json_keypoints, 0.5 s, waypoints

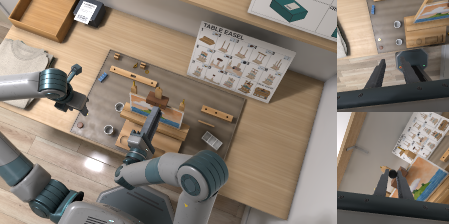R 506 41 351, 97 8 -22, -18 -37 -91, 23. L 390 300 366, 0 0 -100, 7 -100 0, 44. Camera 235 -135 1455, 25 12 -96, 43 -90 0
{"right": {"points": [388.9, 32.2, 377.2, 509.4, 49.2, 370.3, 501.7, 33.3, 331.0]}, "left": {"points": [389.7, 299.3, 485.7, 391.9, 267.7, 365.6, 387.4, 331.4, 365.7]}}

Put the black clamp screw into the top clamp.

{"right": {"points": [379.8, 54.7, 337.9, 499.1, 72.7, 326.5, 494.3, 55.6, 298.1]}, "left": {"points": [389.5, 298.1, 486.1, 391.7, 266.5, 366.0, 387.2, 330.1, 366.1]}}
